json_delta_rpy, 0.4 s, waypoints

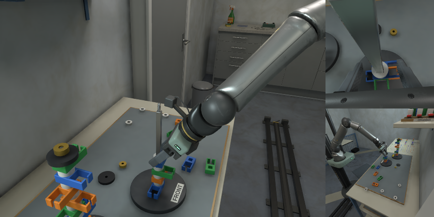R 664 242 151, 64 -2 -77, -3 -100 0, 61. Base. Camera 496 734 566, 27 -84 -46, -95 -32 2

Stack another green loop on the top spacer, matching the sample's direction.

{"arm": {"position": {"x": -1.4, "y": -0.1, "z": 1.5}, "grip": 0.71}, "base": {"forward": 0.0, "left": -0.2, "turn_left": 0.0}}
